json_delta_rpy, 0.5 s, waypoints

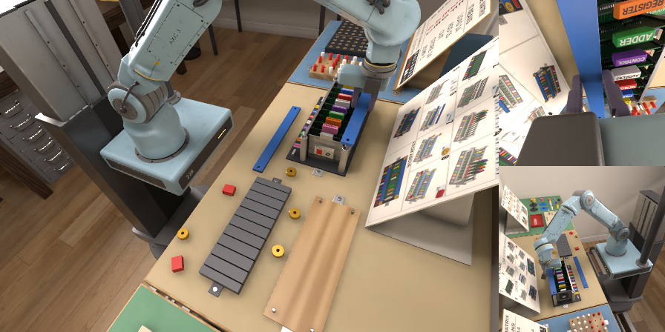R 591 212 119, 0 0 -100, -100 1 0, 27. Base. Camera 632 -383 567, -37 53 -76, 88 46 -11

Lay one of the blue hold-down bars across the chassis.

{"arm": {"position": {"x": 0.0, "y": 0.0, "z": -6.0}, "grip": 0.00}, "base": {"forward": 0.0, "left": 0.5, "turn_left": 0.0}}
